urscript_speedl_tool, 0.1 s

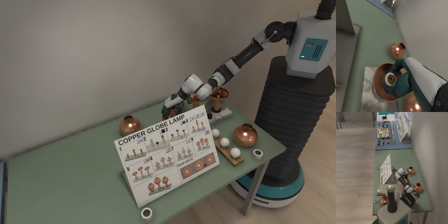R -11 743 856, 0 100 -1, -100 0 3, 35, tips 16 20 124, 24 70 126, 7 71 125, -10 43 56, -22 42 51. Base. Camera 857, -3 64 77, 100 5 0

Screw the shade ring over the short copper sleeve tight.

speedl(in_tool([0.000, 0.000, 0.000, -0.01, 0.00, -0.45]), a=5)
rq_move(156)
set_thumb([-0.011, -0.022, 0.000])
set_index([0.001, 0.012, 0.001])
set_middle([0.001, 0.032, 0.002])
set_ring([0.000, 0.000, 0.000])
set_little([0.000, 0.000, 0.000])
set_base([0.000, 0.000, 0.00])
